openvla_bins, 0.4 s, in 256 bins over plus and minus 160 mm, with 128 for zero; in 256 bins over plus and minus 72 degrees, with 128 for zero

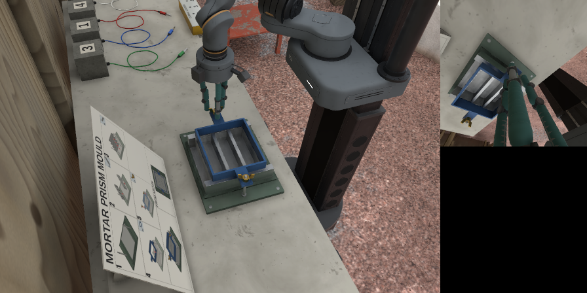R -14 -114 1119, 0 64 76, -22 -75 63, 38. Base. Camera 894, 1 -64 -77

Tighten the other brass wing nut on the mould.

126 129 125 128 128 128 88 128 128 128
